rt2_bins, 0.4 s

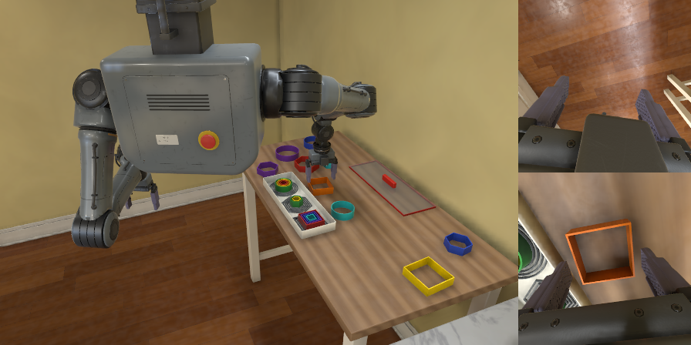R 542 -316 919, 0 0 -100, 28 -96 0, 94. L 231 316 971, 0 0 -100, 0 -100 0, 94. Base. Camera -834 -284 1753, 85 14 -51, 13 -99 -5

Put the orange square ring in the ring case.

0 129 128 116 128 128 128 0 128 128 128 128 128 128 0 128 128 128
